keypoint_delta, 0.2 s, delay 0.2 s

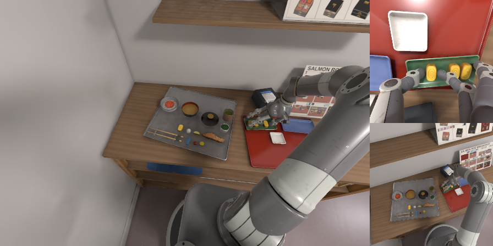R 481 731 515, -7 100 1, -99 -7 8, 30, tips 0 -28 176, 30 106 170, 0 25 178, -30 105 171. Base. Camera 766, 0 82 57, 100 0 0

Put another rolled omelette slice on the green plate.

R508499500490503500482495501t500499500i500500500m500500500r500500500 B500500500
